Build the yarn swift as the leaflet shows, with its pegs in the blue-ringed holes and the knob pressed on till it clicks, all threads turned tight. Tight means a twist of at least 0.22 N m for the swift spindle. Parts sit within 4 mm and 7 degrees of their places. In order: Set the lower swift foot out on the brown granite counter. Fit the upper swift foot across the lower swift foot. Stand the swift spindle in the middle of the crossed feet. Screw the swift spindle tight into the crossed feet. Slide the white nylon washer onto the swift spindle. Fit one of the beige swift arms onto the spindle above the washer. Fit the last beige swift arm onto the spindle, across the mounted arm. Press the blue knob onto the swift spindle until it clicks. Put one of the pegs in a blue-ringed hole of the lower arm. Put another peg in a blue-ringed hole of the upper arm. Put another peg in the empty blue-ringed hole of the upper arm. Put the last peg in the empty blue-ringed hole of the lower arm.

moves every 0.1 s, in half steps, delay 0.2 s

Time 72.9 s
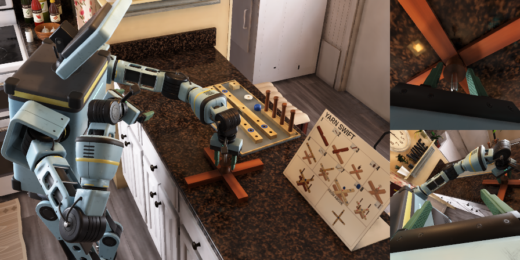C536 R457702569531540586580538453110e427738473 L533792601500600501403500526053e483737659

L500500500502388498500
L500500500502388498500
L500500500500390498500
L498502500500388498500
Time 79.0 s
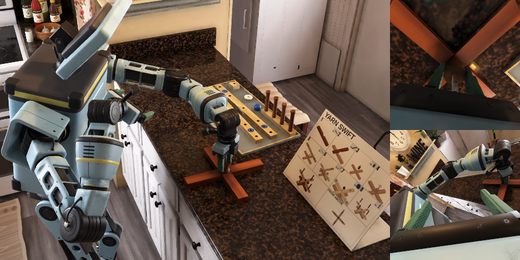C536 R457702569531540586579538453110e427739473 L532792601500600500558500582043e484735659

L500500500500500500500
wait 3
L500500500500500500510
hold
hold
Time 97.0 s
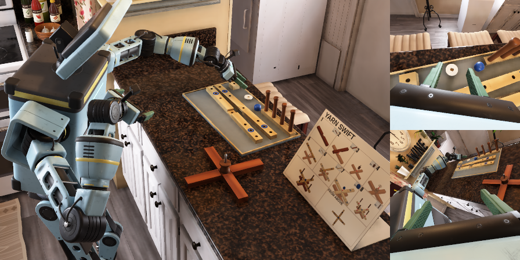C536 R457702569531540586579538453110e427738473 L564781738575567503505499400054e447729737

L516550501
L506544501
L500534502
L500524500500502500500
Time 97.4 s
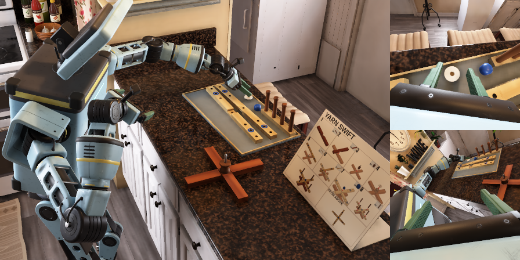C536 R457702569531540586579538453110e428739473 L569791739575566503504500400054e454734731

L500514500
hold
hold
hold
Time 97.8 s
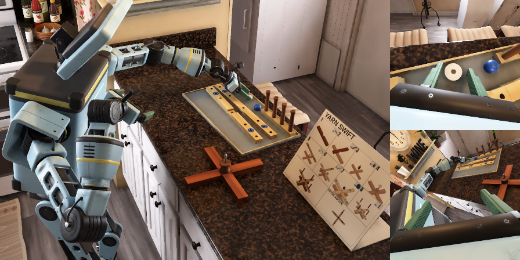C536 R457702569531540586580538453110e428739473 L569795739575566503503500400054e455736730

L502504502
L505508503500500500460
L502508502500500500460
L500502502500500500460
L500502500500500500490
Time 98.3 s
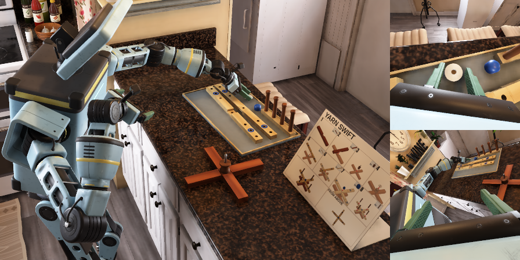C536 R457702569531540586579538453110e428739473 L570796739575566503503500400040e456737729

L500498500500500500490
L500484500500500500490
L500464500
L499446492
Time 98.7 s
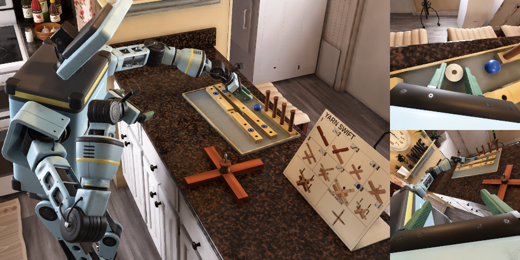C536 R457702569531540586579538453110e428739473 L570796739575566503503500400039e456737729

L496436478500504500500
L490452445500510500500
L484472409500516500500
L479486392500520500500
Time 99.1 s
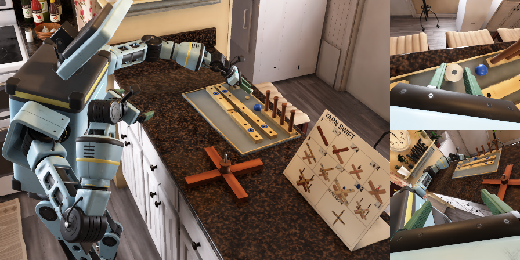C536 R457702569531540586580538453110e428739473 L569784736575566501502500400039e453732732

L478486390500520500500e493488505
L478486388498520500500e498488502
L478488388498520500500e504494497
L476494388500522500500e507500495
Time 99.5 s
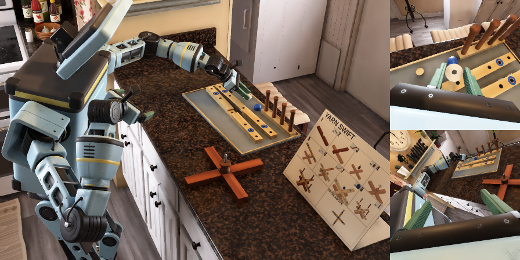C536 R457702569531540586580538453110e428739473 L565780713575566491488501401039e450730735

L480484390500522498500
L476490388500520500500
L476490390500520502500
L478488390498520500500
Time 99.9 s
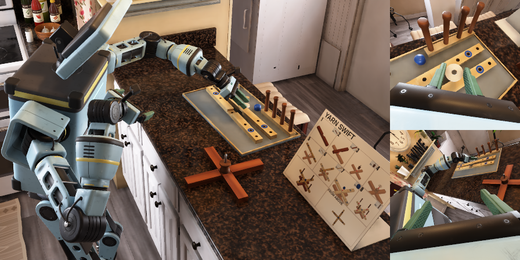C536 R457702569531540586580538453110e427738473 L560778688572566480472501404039e452729733

L478488388498520500500e528498477
L476490390500520500500e532496474
L476486390500520500500e533498470
L476488390500520500500e534502465
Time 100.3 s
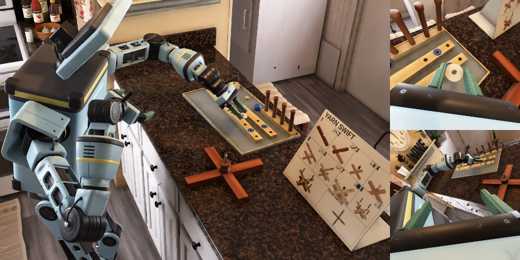C536 R457702569531540586579538453110e427739473 L555776664568566469458500409039e457730729

L478486390500520500500e536502461
L476490390500520500500e537502457
L476488390500520500500e536500453
L478488398500520500500e534500453
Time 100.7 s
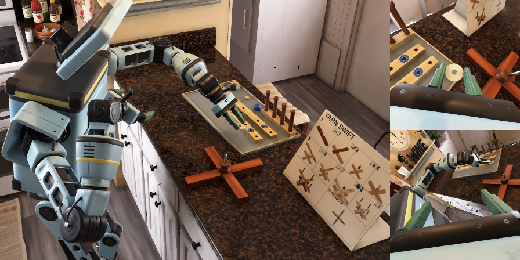C536 R457702569531540586580538453110e428739473 L550774644564566460447500415039e464730722

L480490408498518500500e530500454
L483492426498514500500e526500461
L488492445500510500500
L493500471
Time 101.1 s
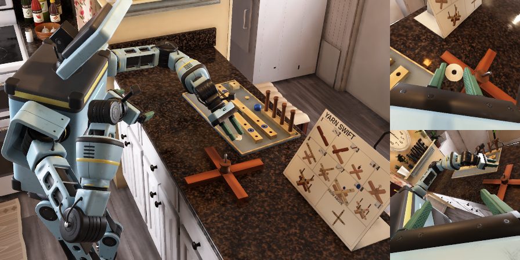C536 R457702569531540586579538453110e427739473 L545771619557566451434500425039e472730712

hold
hold
hold
L500500500
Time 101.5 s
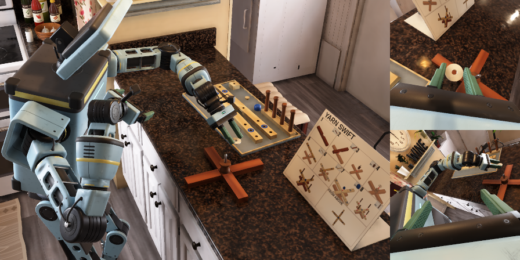C536 R457702569531540586580538453110e427738473 L544770614555566449432500427039e474730707

hold
B499502498
B495507492
B490514484
B484521476
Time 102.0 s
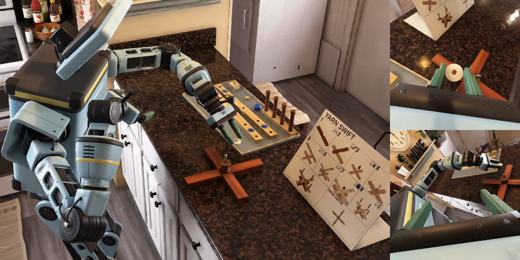C536 R457702569532540586579539453110e427739474 L544771614555566449432500427039e474730708

B480527470
B478531465
B476534462
B476534462
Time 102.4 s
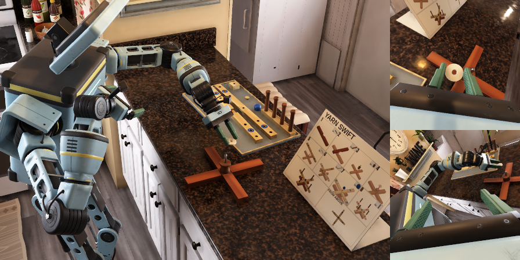C536 R448702575538540583576538447110e414739480 L538770613551566445426500432039e476730711

B477533464
B479530466
B482525471
B487519478
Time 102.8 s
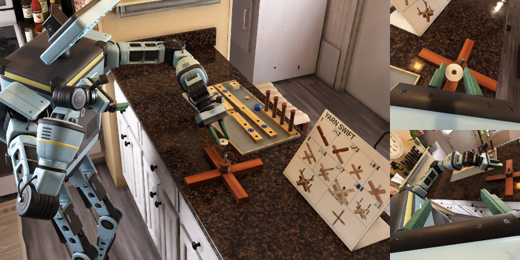C536 R436702585547540578569538439110e392739495 L530770612544566440419500441039e480730717

B492511487
hold
hold
hold
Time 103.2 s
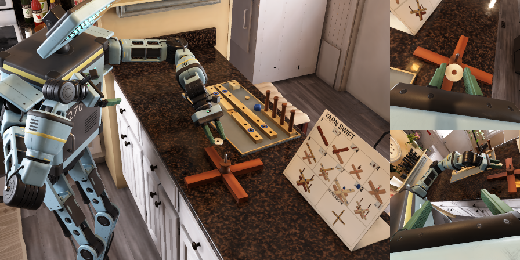C536 R431702591552540575565538435110e379739504 L526770612541566437416500446039e482730720

hold
hold
hold
hold
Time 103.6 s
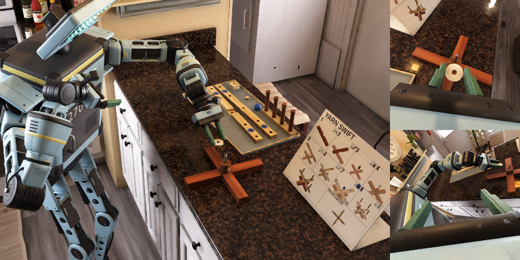C536 R431702589552540576565538435110e379739504 L527770611541566437416500446039e483730719

hold
L509500482
L518502466
L523502457
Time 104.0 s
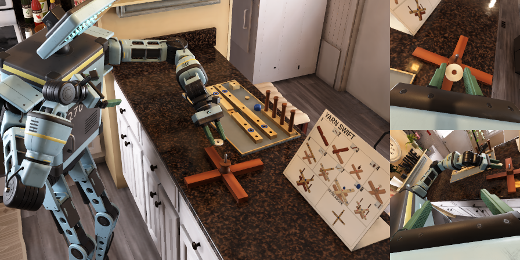C536 R431702590552540576565538435110e379739504 L527770611541566437416500446039e482730719

L524502455500502500500
L521504460
L517508471
L509514484
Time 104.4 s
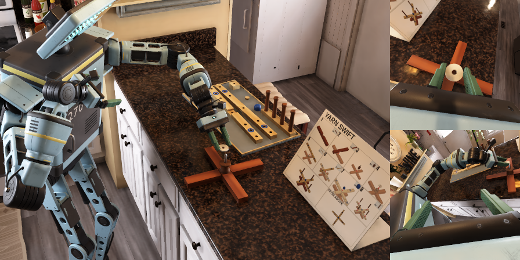C536 R431702590552540576565538435110e379739504 L532771602540567437415500447039e484730710

L503516493
L500510498
hold
L500500500
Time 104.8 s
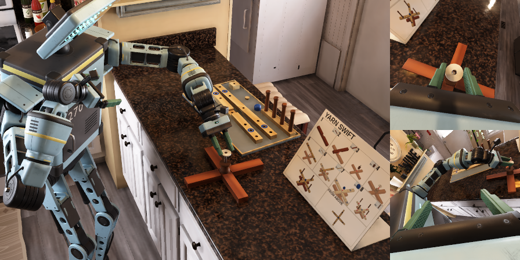C536 R431702590552540576565538435110e379739504 L533774599540566437415500447039e485732705

hold
L500502500
L500506500
L500510502
L500512502
L502510500
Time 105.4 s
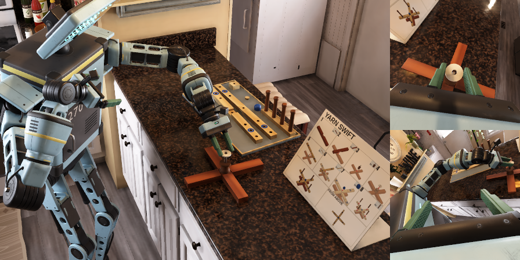C536 R431702590552540576565538435110e379739504 L534774599540566437415500447039e485732705

L500510500
L500512500
L500512500
L500512500
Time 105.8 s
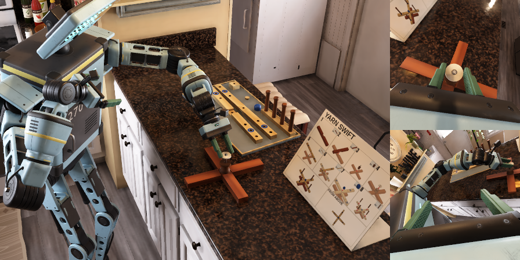C536 R431702590552540576565538435110e379739504 L534777599540566437415500447039e484733705

L500510500
L500512500
L500512500
L500512500
